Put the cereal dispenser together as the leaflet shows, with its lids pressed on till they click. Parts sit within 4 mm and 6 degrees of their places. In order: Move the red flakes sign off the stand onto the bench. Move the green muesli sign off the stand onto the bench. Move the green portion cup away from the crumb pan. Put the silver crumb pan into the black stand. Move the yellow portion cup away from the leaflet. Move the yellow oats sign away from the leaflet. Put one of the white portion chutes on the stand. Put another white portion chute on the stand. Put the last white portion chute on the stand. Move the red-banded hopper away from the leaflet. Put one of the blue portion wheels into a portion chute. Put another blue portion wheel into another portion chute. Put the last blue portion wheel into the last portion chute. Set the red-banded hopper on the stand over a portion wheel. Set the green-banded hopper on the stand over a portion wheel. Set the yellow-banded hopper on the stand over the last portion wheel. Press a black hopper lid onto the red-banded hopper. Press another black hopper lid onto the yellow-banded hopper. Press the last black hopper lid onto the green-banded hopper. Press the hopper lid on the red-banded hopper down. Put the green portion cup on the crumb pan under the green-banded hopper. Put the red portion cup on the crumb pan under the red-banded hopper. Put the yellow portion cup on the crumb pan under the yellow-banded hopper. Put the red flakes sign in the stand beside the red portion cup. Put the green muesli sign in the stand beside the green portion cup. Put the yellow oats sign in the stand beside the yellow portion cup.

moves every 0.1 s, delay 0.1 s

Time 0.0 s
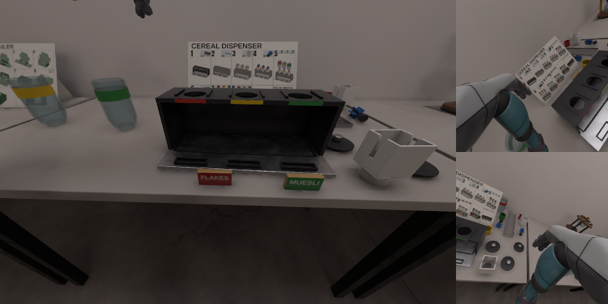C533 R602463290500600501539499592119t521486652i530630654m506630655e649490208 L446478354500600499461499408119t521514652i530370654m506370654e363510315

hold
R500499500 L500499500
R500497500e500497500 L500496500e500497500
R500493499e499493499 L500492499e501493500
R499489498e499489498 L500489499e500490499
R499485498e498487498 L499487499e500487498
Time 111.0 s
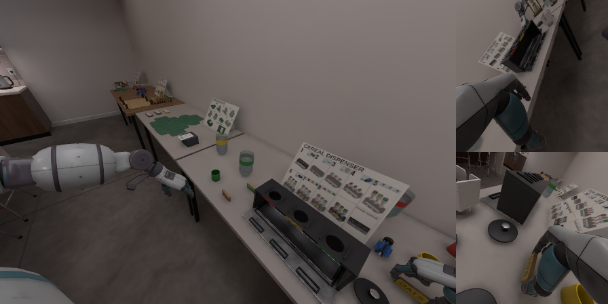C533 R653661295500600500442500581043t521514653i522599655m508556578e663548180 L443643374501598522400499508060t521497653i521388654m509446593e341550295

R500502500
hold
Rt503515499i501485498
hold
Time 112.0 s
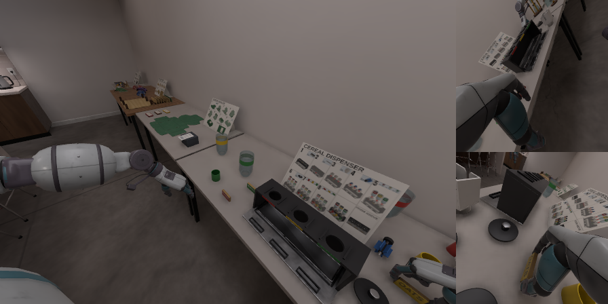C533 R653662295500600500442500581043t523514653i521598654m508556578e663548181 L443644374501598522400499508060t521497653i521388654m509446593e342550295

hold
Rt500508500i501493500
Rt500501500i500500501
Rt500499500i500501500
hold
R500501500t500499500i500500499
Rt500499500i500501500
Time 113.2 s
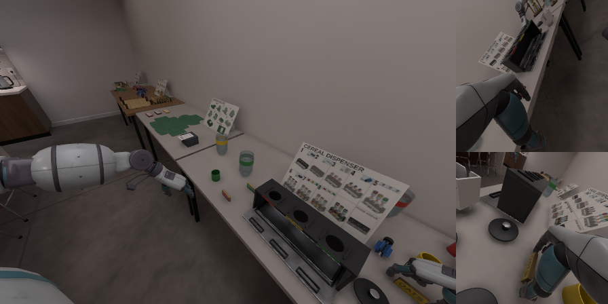C533 R653662295500600500442500581059t522504653i521611654m508555584e663549181 L443643374501598522400499508060t521497653i521388654m509446593e341550295

Rm500500507
Rt500501500
Rm500500503
hold
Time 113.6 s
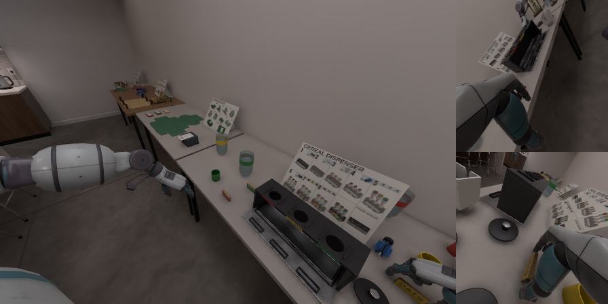C533 R653662295500600500442500581060t521503653i521612654m508555592e663549181 L443643374501598522400499508060t521497653i521388654m509446593e341550295

hold
Lt500501500i501499500m500500501
Lt500504500i502494501m499499514
Lt500510500i505492501m498487538
Lt500514499i507487499m497452556
Lt501512498i507491499m498429545
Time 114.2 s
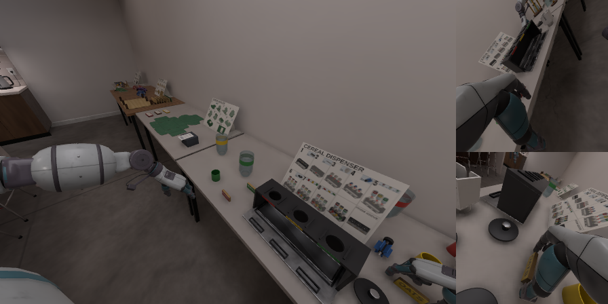C533 R653662295500600500442500581060t521503653i521612654m508555593e663549181 L443643374501598522400499508073t521504653i525381655m507441620e341550295

Lt500508499i504492499m499438522
Li502496499m500467503
Lt500501500m500489499
hold
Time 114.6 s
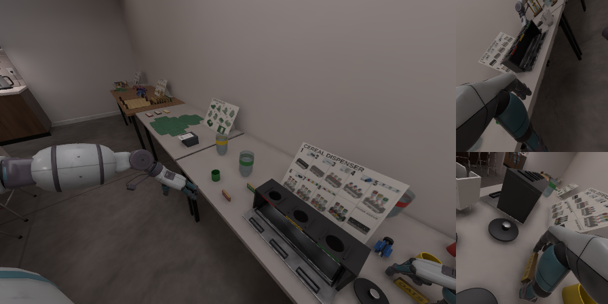C533 R653662295500600500442500581060t521503653i521612654m508555593e663549181 L443643374501598522400499508119t521514652i530374655m506371654e341550295

R500494500 L505499496t500497501i500501500m500504500
R500484500 L513498490500501500500t500493501i500504499m500508500
R500470500 L523497483499502500500t500491501i500506499m500511500
R499459500 L533496475499503500500t500489501i500506499m500511500
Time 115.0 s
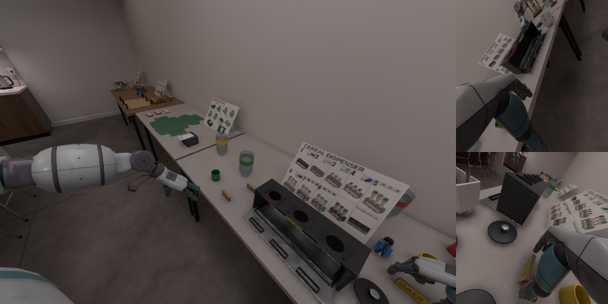C533 R653658295500600500442500581060t521503653i521612654m508555593e662548179 L446643372501598522400499509111t521509653i530379656m506376654e342550295

R497451500501500501500 L540495470499504500500t500490500i500507499m500511500
R496448500503500502500 L542494469499505500500t500494500i500505500m500505500
R495447500504499503500 L543494469498506500500t500496500i500505500m500504500
R493447501504499504500 L544495468498506500500t500499500i500501500m500501500e513518518
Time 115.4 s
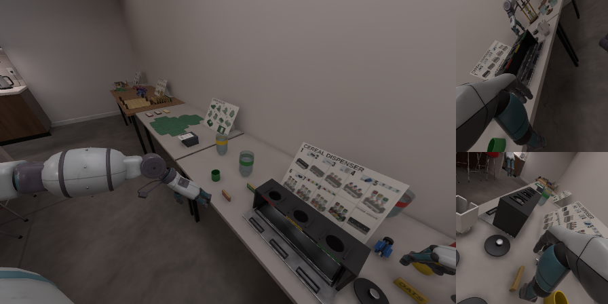C533 R652637295498600503442496581060t521503653i521612654m508555593e661545170 L463641359502598520401499515091t522498653i530387655m506387654e344555299

R492447501504499504500 L544495468498507500500t500496500i500503500m500502500e515519520
R493447501505499505500 L543494468498507500500t500499500i500501500e518521521
R493445502506499505500 L543493468498507500500
R493448501506500505500 L543495468498507501500t500495500i500504500m500502500
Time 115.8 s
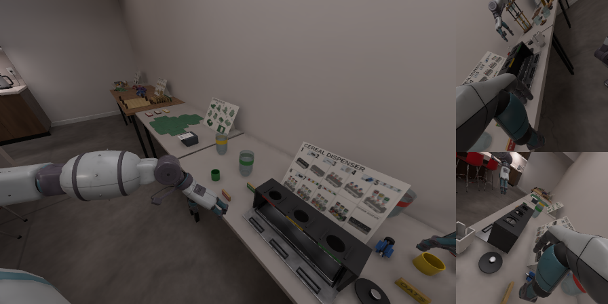C533 R648612294493599510441487580060t521503653i521612654m508555593e658544161 L481637345504598517403499525086t522496653i530389655m506389654e350562306

R492448501505500505500 L544495468497508501500t500499500i501500500m500501500
R492448501505499504500 L544495468497508500500i500499500
R493453501504499503500 L544495468498508500500i500498500m500499500
R494459501503499503500 L543495468498508501500e539524527
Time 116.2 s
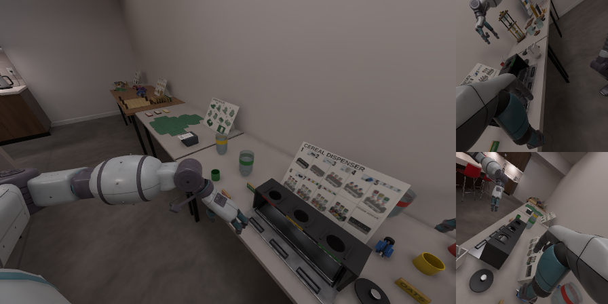C533 R645590295488598518441478578060t521503653i521612654m508555593e657543156 L500635331504599513407499536084t521494653i530390655m506390654e362574317

R495467501502500503500 L543495468498508501500e543523527
R496476501501500502500 L544494468498508501500e546523526
R498486501501500501500 L544495468497508501500e550523524
L544494469497508501500e552521523
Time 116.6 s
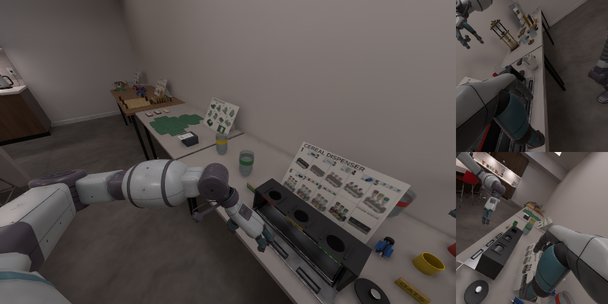C533 R642578295485597520442475577060t521503653i521612654m508555593e657542155 L519633317504599510412499547085t521495653i530390655m506389654e380585328

R500499500 L544495468498508501500e555520521
L544495467498508500500e557518519
L544493468498508500500
L543495468498508501500
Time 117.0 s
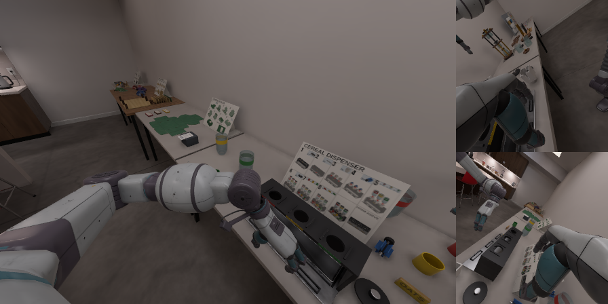C533 R642577295485597521442474577060t521503653i521612654m508555593e657542155 L537631304504600506418500557085t521495653i530390655m506389654e404593338

L544494468498507501500
L544495467498507501500
L544494468498507501500
L544494468499507500500
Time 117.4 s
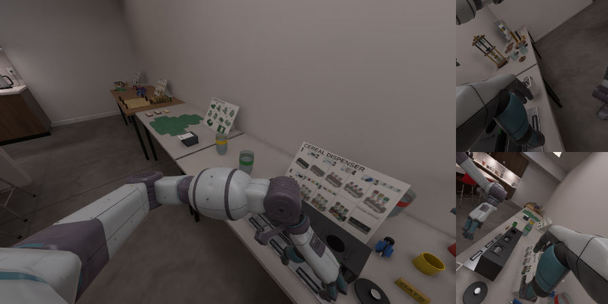C533 R642577295485597521442474577060t521503653i521612654m508555593e657542155 L556628290502600503424499565085t521495653i530390655m506389654e430599342

L543495468499506500500
L543495468499505500500e559501497
L543496468499505500500e558499494
L543498468499505500500e556500490
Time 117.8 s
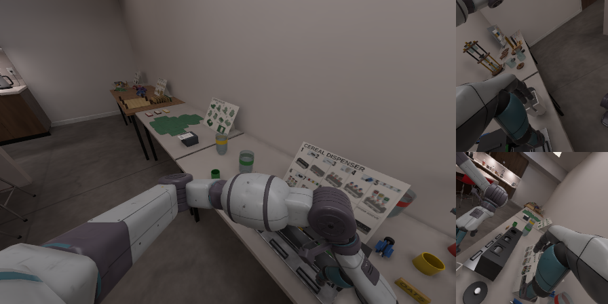C533 R642577295485597521442474577060t521503653i521612654m508555593e657542155 L574626277501600502430499572085t521495653i530390655m506389654e456600342

L539502471499504500500
L532508476499502500500
R500500500 L521513484
L509516493
